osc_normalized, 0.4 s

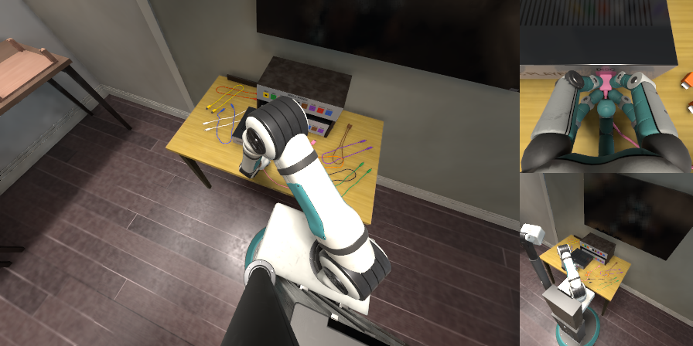R 465 376 800, 72 0 -70, -56 -59 -58, 20, tips 0 -22 147, 21 -7 147, 6 9 145, 12 -17 93, -13 -4 145. Base. Camera -4 212 1637, 39 15 -91, 37 -93 0

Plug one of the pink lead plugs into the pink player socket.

[-0.018, -0.002, 0.002, 0.000, 0.000, 0.000, 0.94, 0.000, 0.000, 0.000, 0.000, 0.000, 0.000, 0.000, 0.000, 0.000, 0.000, 0.000, 0.000, 0.000, 0.000, 0.000, 0.000, 0.000, 0.000]
